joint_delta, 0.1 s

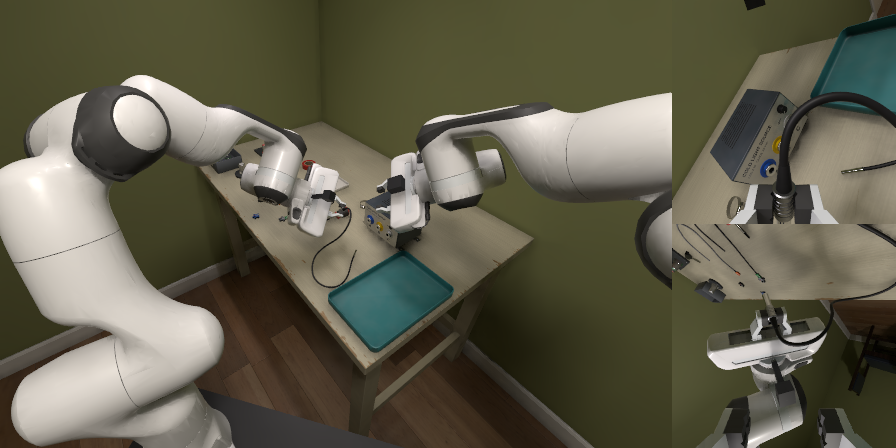R joints 21 17 14 111 80 38 -142, 599 76 252, 11 85 -52, -89 -15 -43, 44. L joints -44 26 52 124 74 44 5, 643 194 164, 24 -88 -41, -79 7 -61, 13. Camera -82 21 725, 75 19 -64, 25 -97 0

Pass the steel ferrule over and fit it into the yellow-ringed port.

R491526515484566507365500 L462522528508563557425487
